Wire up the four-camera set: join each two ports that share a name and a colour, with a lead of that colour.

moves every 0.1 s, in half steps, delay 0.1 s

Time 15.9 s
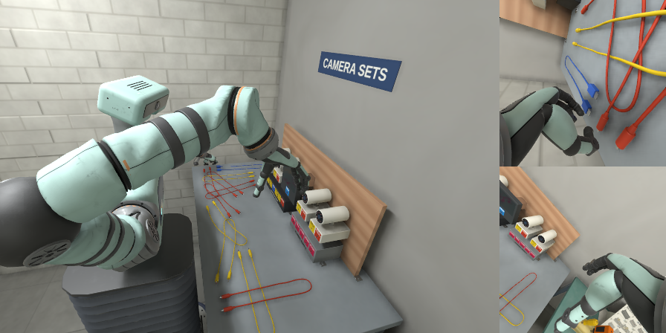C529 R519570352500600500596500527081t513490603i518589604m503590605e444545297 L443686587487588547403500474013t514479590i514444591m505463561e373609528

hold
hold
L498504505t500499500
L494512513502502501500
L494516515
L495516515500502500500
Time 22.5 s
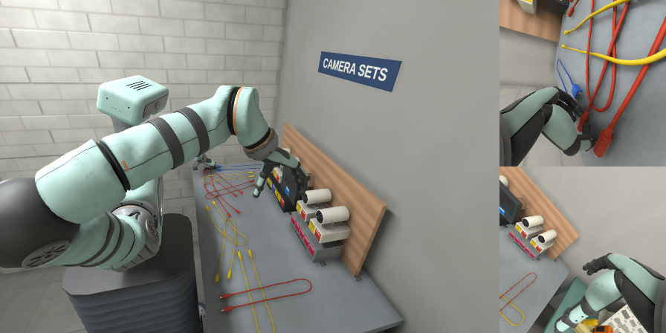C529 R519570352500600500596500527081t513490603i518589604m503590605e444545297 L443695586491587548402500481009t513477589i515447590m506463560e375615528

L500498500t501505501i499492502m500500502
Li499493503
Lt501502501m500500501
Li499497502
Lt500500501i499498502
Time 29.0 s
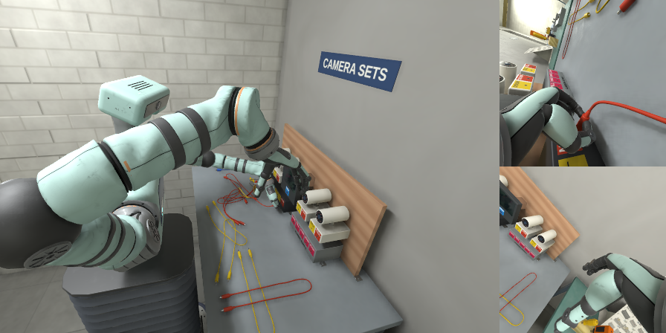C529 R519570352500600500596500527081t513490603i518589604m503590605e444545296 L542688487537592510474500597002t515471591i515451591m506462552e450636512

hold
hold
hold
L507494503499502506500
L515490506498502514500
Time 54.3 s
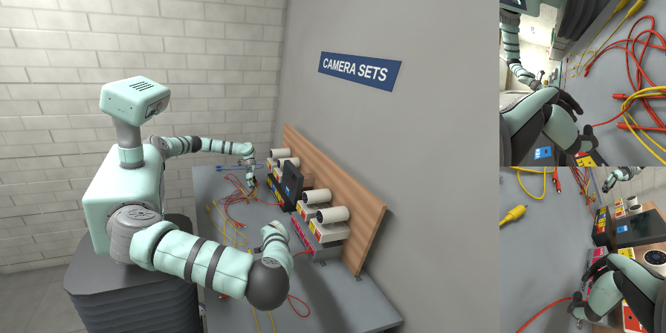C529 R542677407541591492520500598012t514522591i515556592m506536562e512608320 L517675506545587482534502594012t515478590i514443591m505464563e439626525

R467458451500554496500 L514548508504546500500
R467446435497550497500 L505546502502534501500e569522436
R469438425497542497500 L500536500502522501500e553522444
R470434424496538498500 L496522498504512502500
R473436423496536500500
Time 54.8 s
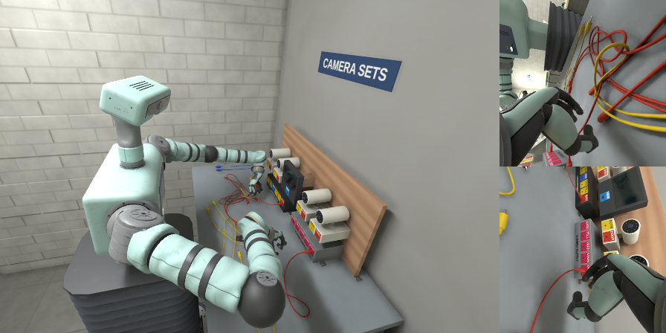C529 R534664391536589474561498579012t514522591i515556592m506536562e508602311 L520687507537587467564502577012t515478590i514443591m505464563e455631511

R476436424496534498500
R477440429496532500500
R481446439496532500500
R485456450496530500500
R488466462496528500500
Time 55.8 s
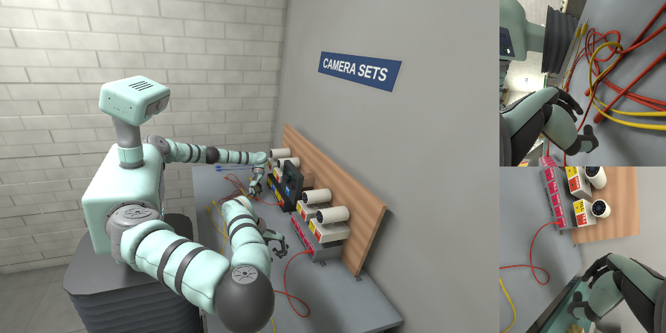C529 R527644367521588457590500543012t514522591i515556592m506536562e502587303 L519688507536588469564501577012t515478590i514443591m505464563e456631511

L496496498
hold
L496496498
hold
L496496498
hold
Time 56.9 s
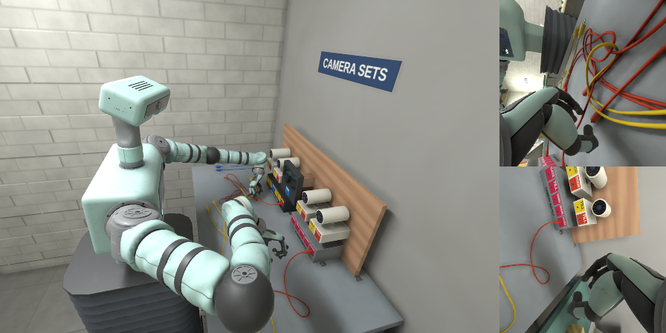C529 R527644367521588457590500544012t514522591i515556592m506536562e502587303 L520689509537587469565500576012t515478590i514443591m505464563e458631509

L496514498
L496514498
L493514495
L491510492t500497500i500502501
L490506493t500495500i501504501
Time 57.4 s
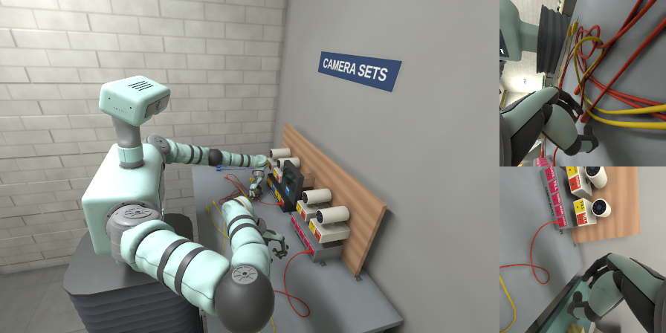C529 R527644367521588457590500544012t514522591i515556592m506536562e502587303 L520694508537587469565500576012t515478590i514443591m505464563e459632507

L493502497i501505500
Li501505500
Li501505500
Lt500499500i500505500
Lt500499500i500505500
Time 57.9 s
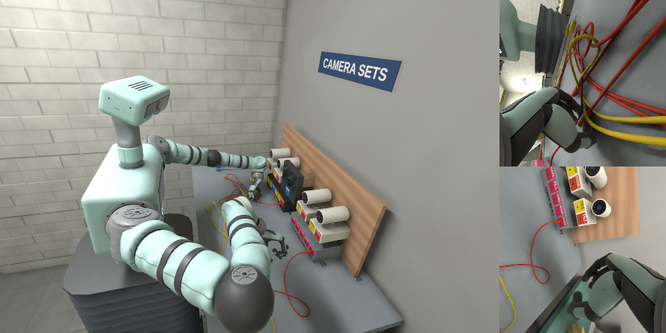C529 R527644367521588457590500544012t514522591i515556592m506536562e502587303 L519695507537587469565499576004t515473591i515448592m505464563e458633507

Lt500502500i500501500
Lt500495497i501507496m500500499
Lt501488494i502512493m500500497
Lt502484491i503516490
Lm500500497
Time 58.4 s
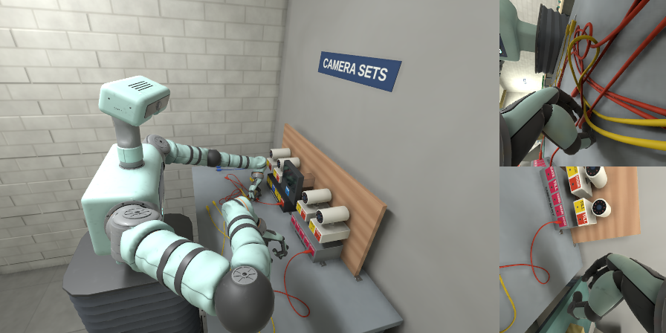C529 R527644367521588457590500544012t514522591i515556592m506536562e502587303 L519695507537587469565500576002t515472589i515451591m505464561e458633507

Lt502486493m500500497
Li503515491
Lm500500497
L496496498t502486493
L497480497
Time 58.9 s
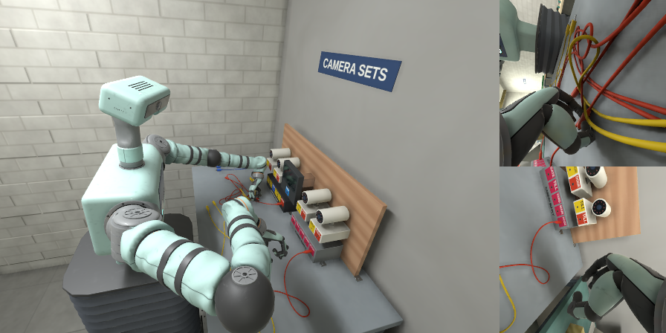C529 R527644367521588457590500544012t514522591i515556592m506536562e502587303 L519695507537587469565499576001t515471589i515451592m505464557e458633508

L498462495t502487493i503514491m500500498
L500444485500498500500t501491496i502510494m500500498
L503434473500494500500t501490496i502511494m500500498e474496524
L508434451500482500500t501492497i502510495m500499498
R498498499 L513442431499468502500t501490496i502511494
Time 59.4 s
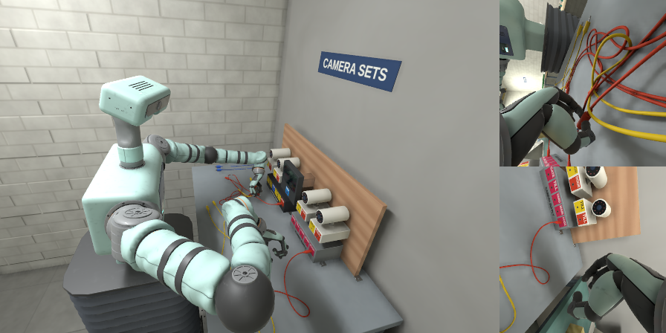C529 R527644367521588457590500544012t514522591i515556592m506536562e502587303 L520683503538588471562499579001t515471590i515452592m505464554e450632515

L514466423500456504500t502489494i503513492
L518486423500450504500t502487493i503514491
L529496419500452504500t502485492i503515490
L540498413498458504500i504516489
L546498409499466502500
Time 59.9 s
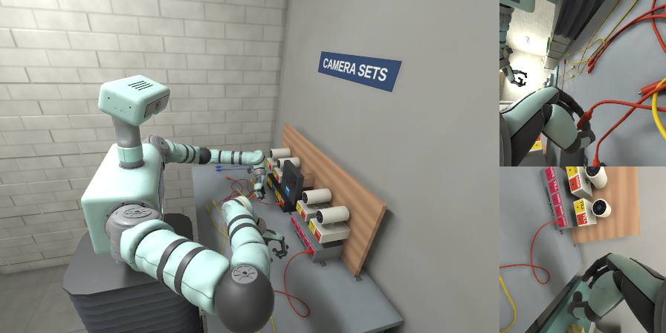C529 R527644367521588457590500543012t514522591i515556592m506536562e502587303 L527677483543590490525499597001t515471590i516452592m505463553e446637515

L549498408499472502500i503516489
L551498409499478502500
L550498411500480500500
L552500411500480500500
L552504411499480502500
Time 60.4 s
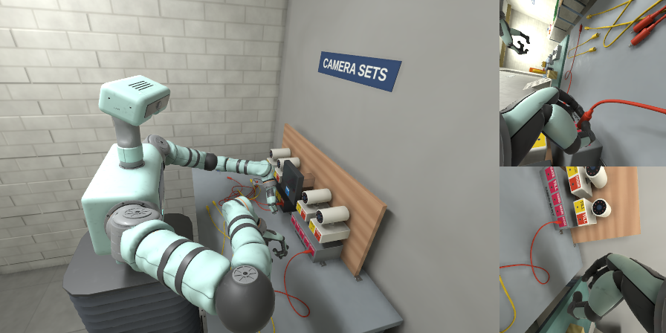C529 R527644367521588457590500544012t514522591i515556592m506536562e502587303 L542677458542591500501500600001t514471590i516452592m505463553e459638503

L549510412499480502500
L548516416500480500500
L543520427502480501500
L534526443502480501500
L521528461500482500500
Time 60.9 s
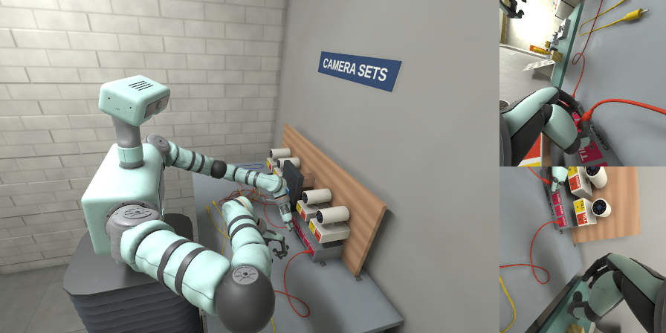C529 R527644367521588457590500543012t514522591i515556592m506536562e502587303 L555681437539592507482500598001t514471590i516452592m505463553e470638485

L512526477500486500500
L505516489500492500500
L499504497501496498500t502489495i502512493
Lt501493497i501508495m500499499
hold
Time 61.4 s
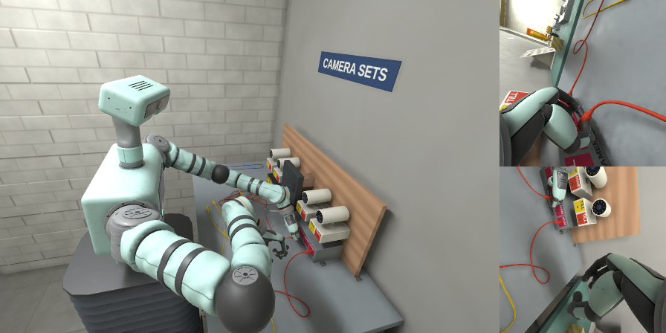C529 R527644367521588457590500544012t514522591i515556592m506536562e502587303 L558686432538592511474500596001t514471590i515452592m505463553e471639481

hold
hold
L497498503
L498498504
hold
hold
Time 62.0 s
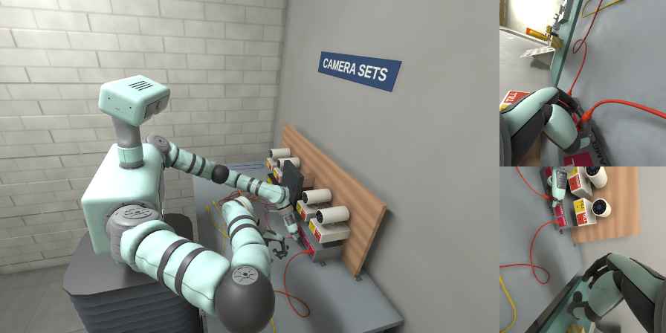C529 R527644367521588457590500544012t514522591i515556592m506536562e502587303 L558687433538592511473500596002t514471590i515452592m505462552e471639480

hold
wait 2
L499496502498490510500
L503496503495480517500
L501496503497486512500
hold
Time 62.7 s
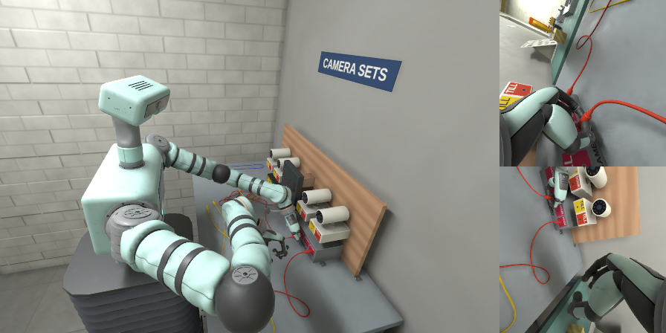C529 R527644367521588457590500544012t514522591i515556592m506536562e502587303 L558687433530595512465499594002t514471590i515452592m505462552e473637479

hold
hold
hold
L503498503
L507498505
L505496502
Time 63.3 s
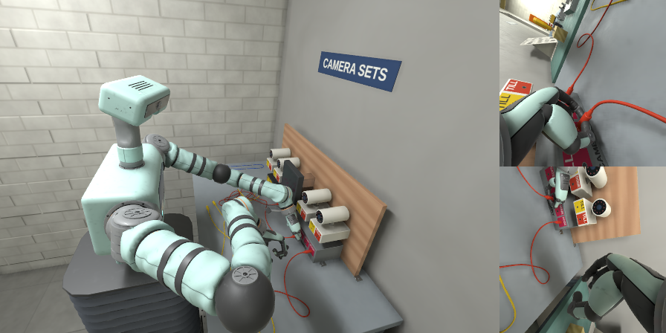C529 R527644367521588457590500544012t514522591i515556592m506536562e502587303 L559687434529595512465499594002t514471590i515452592m505462552e473637478

L504496502
L505496502
L505496502
hold
Lt501491496i502509494m500500501
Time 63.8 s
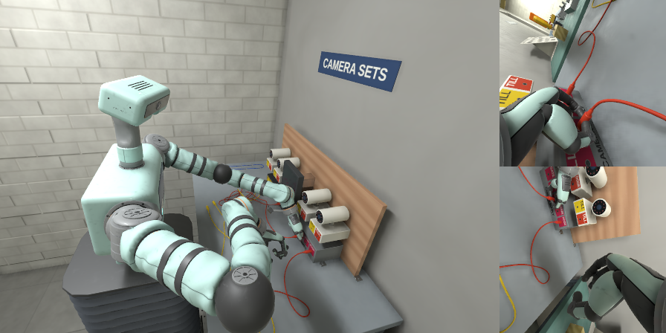C529 R527644367521588457590500544012t514522591i515556592m506536562e502587303 L561687434530595512465499594002t515471590i515452592m505462552e474636476

Lt501490495i502511493
Lt502488494i503512492
L499496502t502485492i502515490
L500496504t502483491i501516489
L505496509
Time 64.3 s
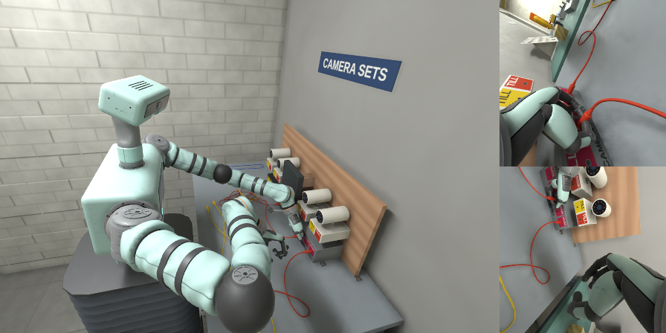C529 R527644367521588457590500544012t514522591i515556592m506536562e502587303 L561687434530595512465499594002t515471590i516452592m505462553e474636475

L509496510
L509496510
L510498513
L513498515
L512496516500498500500
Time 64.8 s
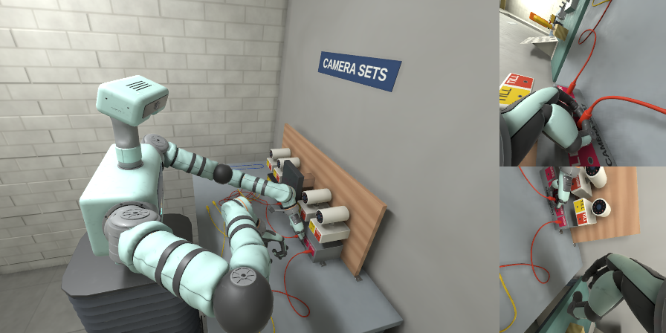C529 R527644366521588457590500543012t514522591i515556592m506536562e502587303 L563687435530595512466499594001t516470589i515452592m505462553e476634473

L512496516
hold
hold
hold
L507498510500498500500
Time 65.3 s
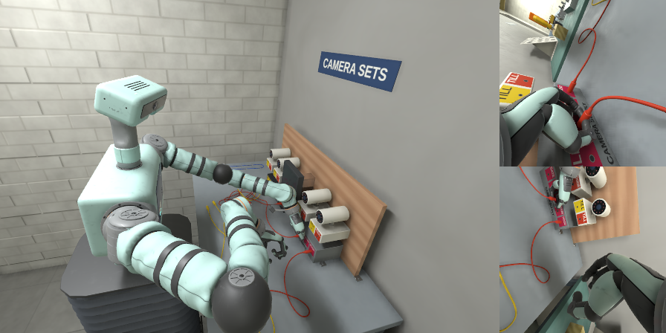C529 R526644366521588457590500543012t514522591i515556592m506536562e502587304 L563687435530595512466499594001t516470589i515452592m505462553e476634472

L500496504t500488494i503514492
L499496502t500496498i501505497
L499496502497500501500t500501500i500499500
L497496503
L495494502500498500500t501502500i500498500
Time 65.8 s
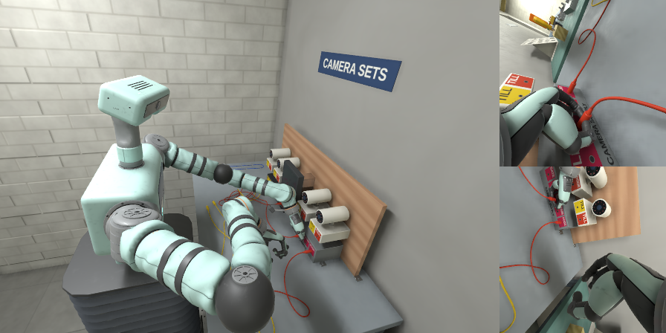C529 R527644367521588457590500544012t514522591i515556592m506536562e502587303 L563687435531594511467500594004t516472590i515450592m505462553e475635474

L484484502i500498500
L469472502t500506500i499493499m500500501
L450462511500494500500t499506500i499493499m500501504e477504567
L439456524500486500500t498504501i499495500m500500505
L440466552501476498500m500500505
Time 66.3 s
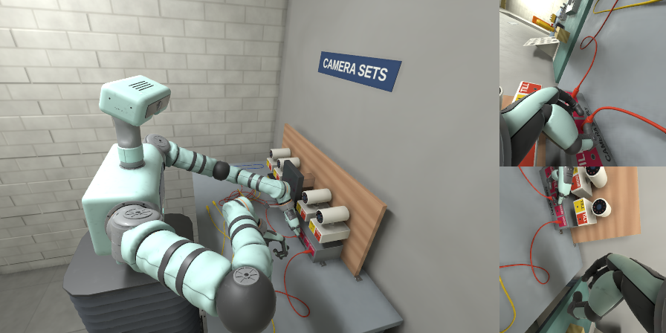C529 R527644367521588457590500544012t514522591i515556592m506536562e502587303 L554679437531594514461499592013t516478590i514443592m505462556e469636488

L448480580501468498500m500500505
L457490593501466498500m500501504
L463496600501466498500i500501499m500501503
L467498601502468496500m500501502
L467498601502470496500
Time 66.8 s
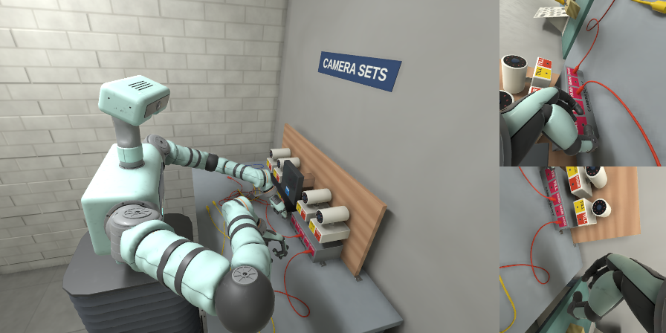C529 R527644367521588457590500544012t514522591i515556592m506536562e502587303 L542677462528593524435500576012t515478591i514443592m505463561e454638508

L465498600503472499500
L466498599503472499500
L467498601503472499500
L468498599503472499500
L468498599503472497500
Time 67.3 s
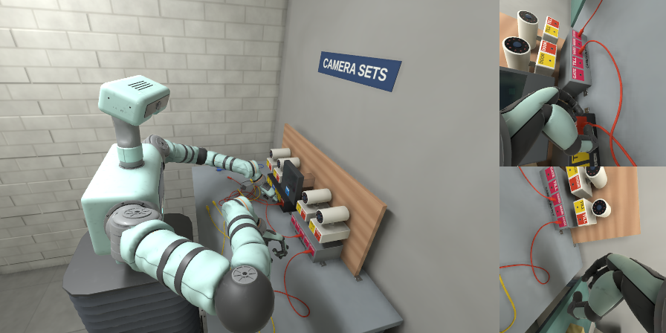C529 R527644367521588457590500544012t514522591i515556592m506536562e502587303 L532677490522592532417500555012t515478591i514444591m505464562e438636520

L468498599503472497500
L468498597504472500500
L468498597504472500500
L468496599503470499500
L468496599504470500500
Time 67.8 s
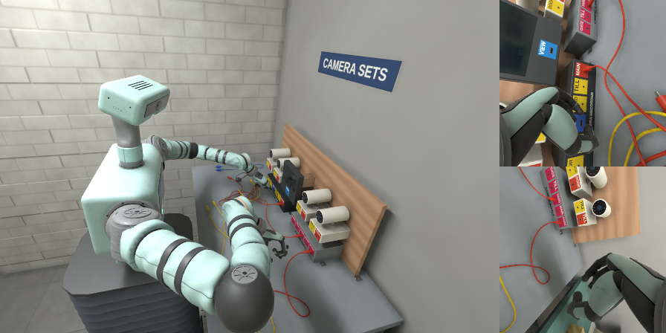C529 R527644367521588457590500544012t514522591i515556592m506536562e502587303 L523677518513591540405500531012t515478591i514444591m505464562e425631527

L468498599504468500500
L466498597505466498500
L468500597505464498500
L469504596506462501500
L475518578506462501500
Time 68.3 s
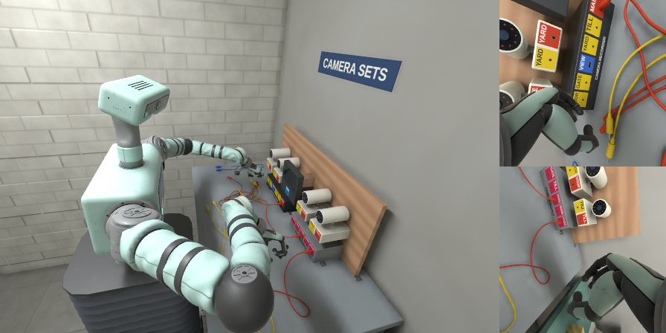C529 R527644367521588457590500544012t514522591i515556592m506536562e502587303 L514678546499589545400500498012t515478591i514444591m505464562e418629530

L481534557504464500500
L490540533504470500500
L496536514504478502500
L499520502502488501500
L499504497
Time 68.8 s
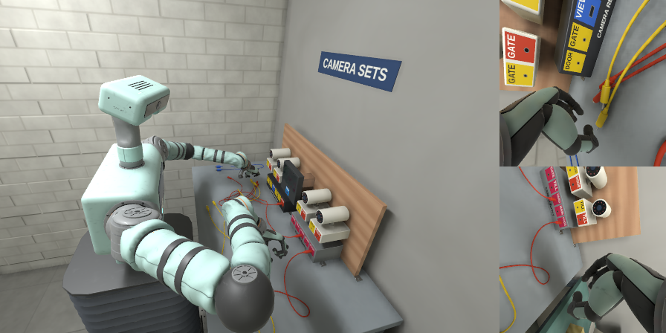C529 R527644367521588457590500544012t514522591i515556592m506536562e502587303 L511687555487588546403500474012t515478591i514444591m505464562e421635527

hold
hold
hold
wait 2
L500496496
hold
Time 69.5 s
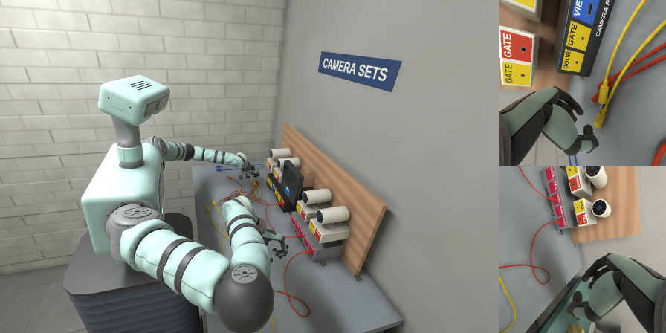C529 R527644367521588457590500544012t514522591i515556592m506536562e502587303 L511688555488588546403500474012t515478591i514444591m505464562e421635527

hold
hold
L498510499502502501500
L498522499
L498524499
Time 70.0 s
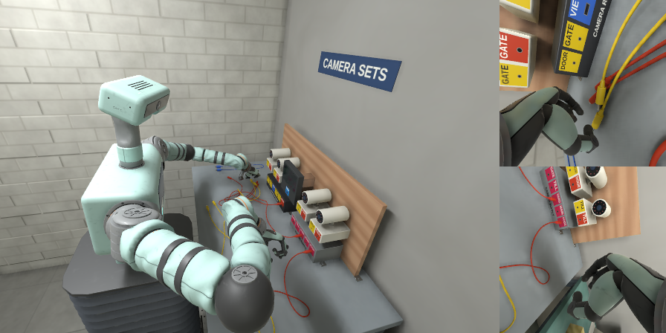C529 R527644367521588457590500544012t514522591i515556592m506536562e502587303 L511690554488587547403500475012t515478591i514444591m505464562e421637526

L498522499503500499500t500497500i500502500
L498516499t500495500i501505500
L498508499500500500500
L498502499i501505500
Lt500498500i500505500
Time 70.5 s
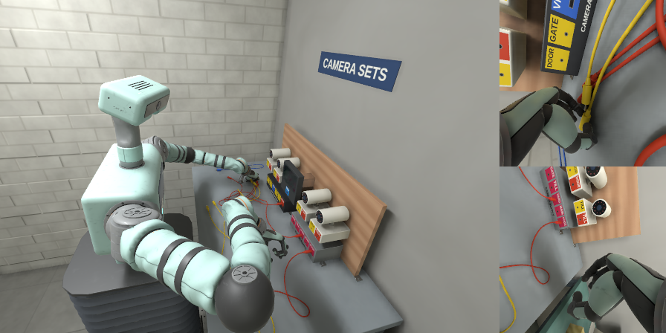C529 R527644367521588457590500544012t514522591i515556592m506536562e502587303 L511695555488587547403500475005t515474591i515448591m505464562e422639525

Li500505500
Li500505500
Lt500497498i501504498m500500499
L498498499t501491494i502509494m500500498
Lt502485491i503513490m500500497
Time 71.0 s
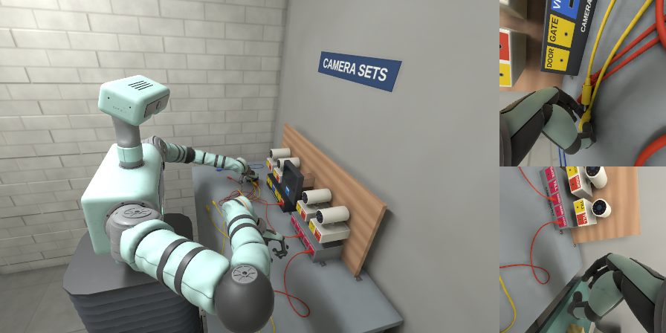C529 R527644367521588457590500544012t514522591i515556592m506536562e502587303 L511695555488587547403500475002t515473590i516452591m505464561e422639525

Lt502486492i503512491
Lt502486493i503513492m500500497
Lt501491497i502509496
L499494497t500494498i501507497m500500497
L499478497
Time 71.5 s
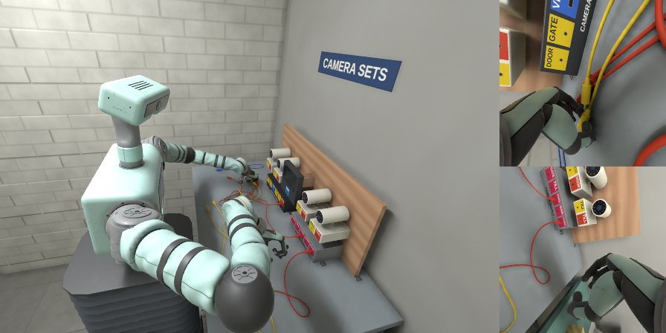C529 R527644367521588457590500544012t514522591i515556592m506536562e502587303 L511695555488587547403500475002t515472590i516452591m505464557e422639525

L499460497m500500497
L501444492500502500500
L505434485500508500500
L509436474500520500500m500499498
L513446460498532499500
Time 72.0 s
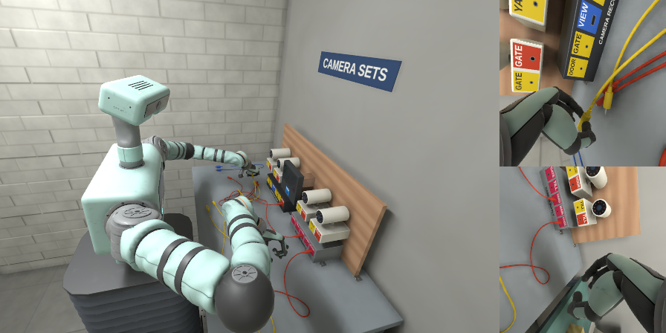C529 R527644367521588457590500544012t514522591i515556592m506536562e502587303 L513681551492587548402500483002t515472590i515452592m505463554e420632528

L520466443496544500500t501492496i502508495
L529486428496552500500t501490495i502510494
L534496417496556500500t501489495i502511493
L537498411495558502500t501487494i502513492
L537498409495558502500t502486493i503514491
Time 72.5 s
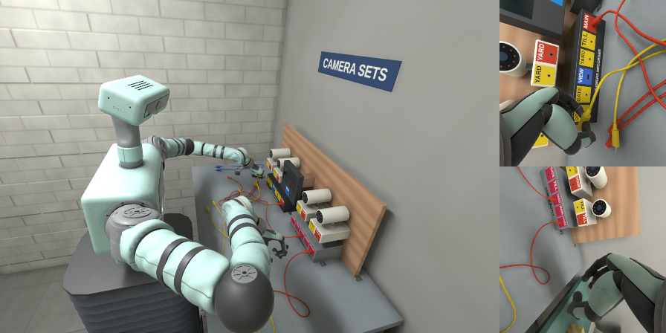C529 R527644367521588456590500544012t514522591i515556592m506536562e502587303 L522677532513589544405499531002t514472590i518452592m505463553e422629529

L539498410495558502500t502485492i501514490
L539498410495558502500
L538498412497560503500
L534500417497560503500
L529504428497560503500
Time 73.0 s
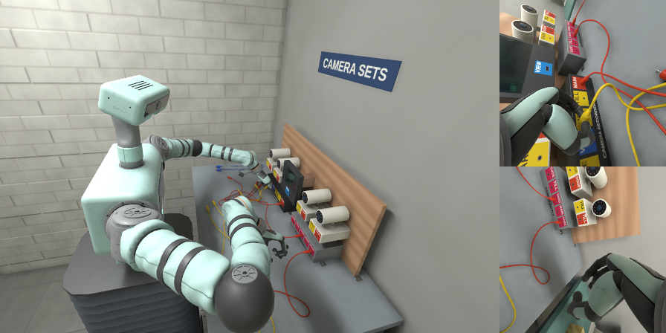C529 R527644367521588457590500544012t514522591i515556592m506536562e502587303 L534677507531591528436499577001t514471589i516452591m505463553e435629525

L524518445497556503500
L517532462497548503500
L508538477499538502500
L502534490500526500500
L499518497500514500500t503488494i503513491
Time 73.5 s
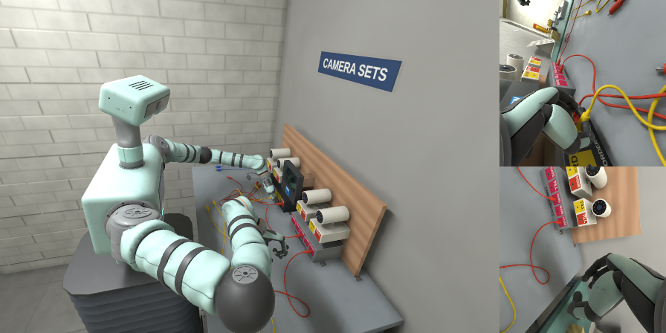C529 R527644367521588457590500544012t514522591i515556592m506536562e502587303 L539686498538592511472500596001t514471589i516452591m505463553e446635516

Lt502492497i502509494m500499499
Lt501495498i501507496
Lt501495498
hold
L498498499
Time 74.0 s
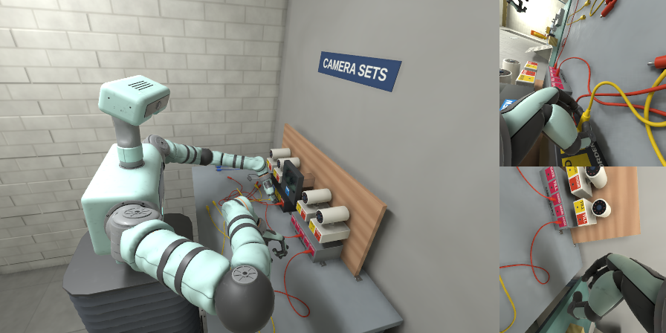C529 R527644367521588457590500544012t514522591i515556592m506536562e502587303 L539687498538592511474500596003t515472590i515453591m505462552e447635515

hold
L496498500
L496498500
hold
hold
L506496501502506495500
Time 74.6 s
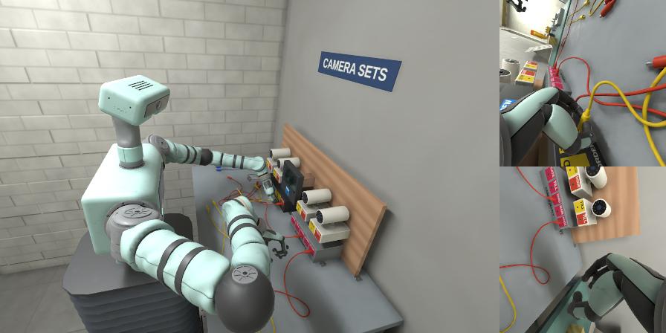C529 R527644367521588457590500544012t514522591i515556592m506536562e502587303 L539687498538592511474499596003t515472590i515453591m505462552e446636516

L513494499502510490500
L513494499501506492500
L508496501
L505496502
L505496502
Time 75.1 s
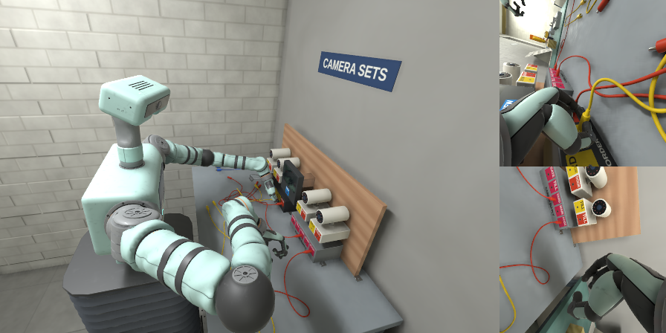C529 R527644367521588457590500544012t514522591i515556592m506536562e502587303 L542687498543590510478499598003t515472590i515453591m505462552e449636513

hold
L500496500
hold
Lt501493498i502508495
Lt501490496i502510493m500501501
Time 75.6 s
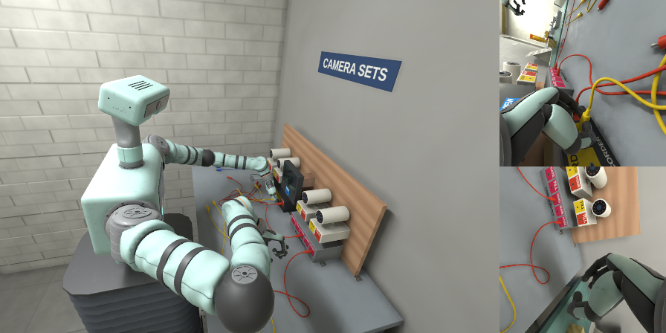C529 R527644367521588457590500544012t514522591i515556592m506536562e502587303 L543687498543590510478499598003t515472590i515453591m505462552e450636513

L504498502t501488495i503512492
L508498501t500492497i500509495
L509496500
L510498502t501490497i502510494
L511498505t501488495i503512492
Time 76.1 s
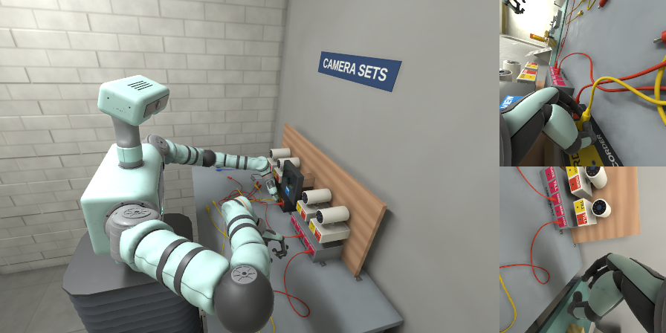C529 R527644367521588457590500544012t514522591i515556592m506536562e502587303 L544687499543590510478499598002t516472590i515453591m505463553e452636511

L512498507t500486494i503514491
L515498506t500485493i502516489
L516498507t500485493
L515498506
Lt500485492i503516490
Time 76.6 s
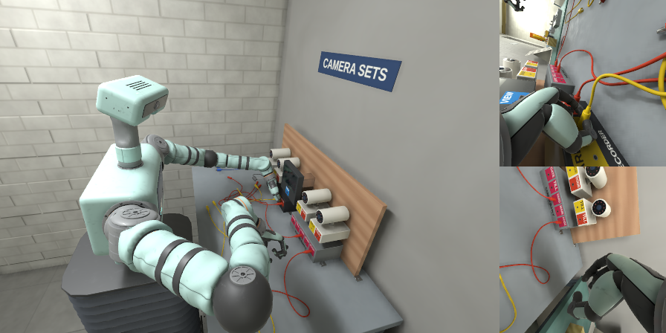C529 R526644367521588457590500544012t514522591i515556592m506536562e502587303 L546687499543590510478499598001t518471589i516452591m505463553e455635509

hold
hold
R502498501500490500500 L505496502
R500498500500478500500 L500496500t499489495i502512493
R499500497500482500500 L498496499500500500500t500496498i501505498
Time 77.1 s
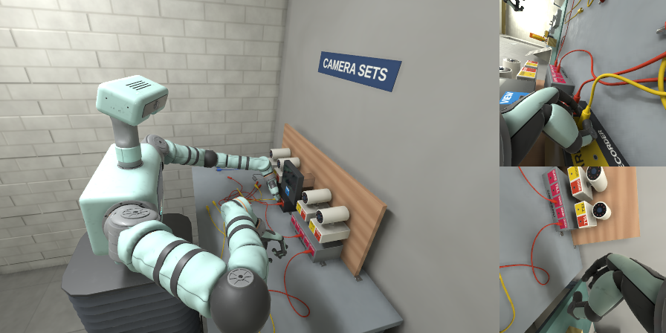C529 R527644367525588458586500551012t514522591i515556592m506536562e500588301 L546687499543590510478499598001t517471589i516452591m505463553e454635510

R501498494500488500500 Lt500501500i500499500
R504500480500490500500 L498498499t500501500
R508504466500490500500 L496496498t500502500i499498500
R510506456500490500500 L485484494t500502500i500498500
R513506451500490500500 L471470487t499505501i499493500m500500501
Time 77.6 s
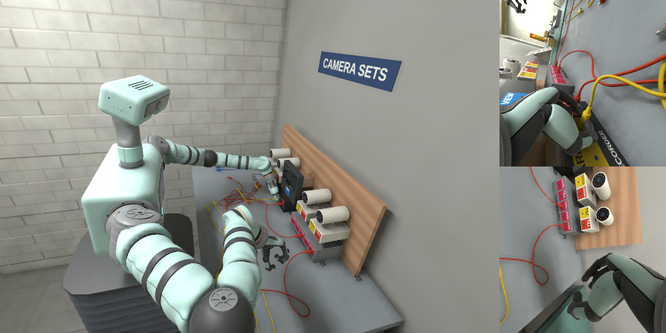C529 R529646360529587461580500559012t514522591i515556592m506536562e492587291 L545686499543590510478499598005t517474590i515450591m505463553e452635512

R509504454500490500500 L459454480501496498500t498506501m500501505
R507502464500490500500 L451442472500490500500t498503501m500501506
R504500480 L452434459500480500500t498501500m500501506
L458430447500472500500m500500505
L465438441498468499500
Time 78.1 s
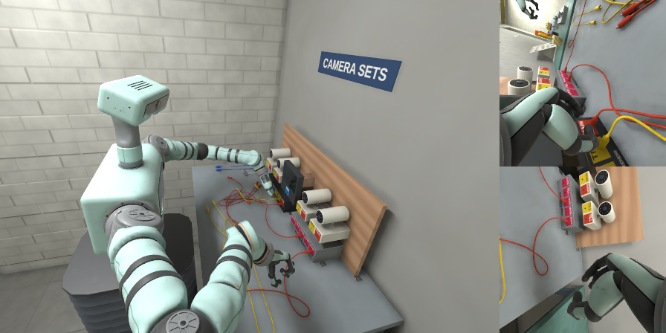C529 R532647353531588463576500564012t514522591i515556592m506536562e483586285 L533670489541589518464498593012t515478590i515444592m505464560e439629523

L474446439498468499500
L478452436498470499500m500500501
L479458434498468499500
L476462430498466499500
L475468428500466500500
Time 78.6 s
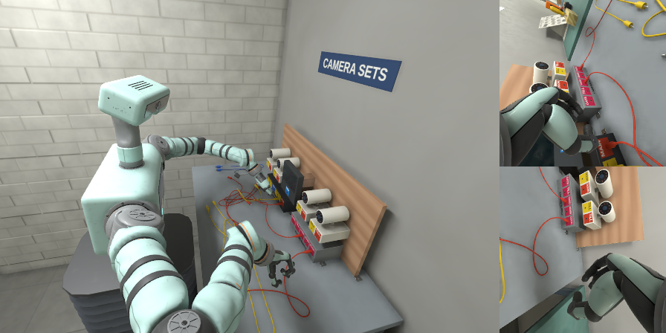C529 R532647353531588463577500564012t514522591i515556592m506536562e483586285 L527658472535589530437499578012t515478590i515444592m505464562e442624524

L475476422500464500500
L474482419498462499500
L472492414498460499500
L470506413500458500500
L470518413501456498500
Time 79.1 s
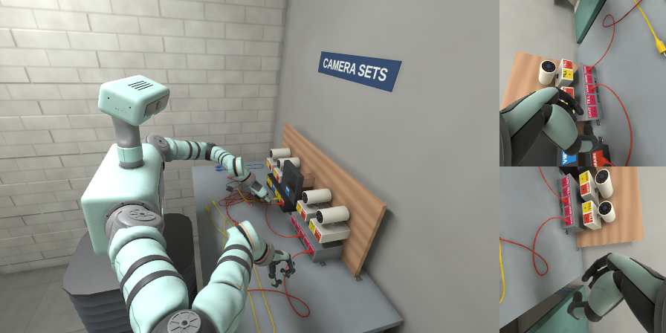C529 R532647353531588463577500564012t514522591i515556592m506536562e483586285 L520656449523589540413499550012t515478590i515444592m505464562e459628509

L470528413501456498500e560546393
L472540414503454499500
L473552416503452499500
L475562423501452498500
L475570432501452498500e503540394
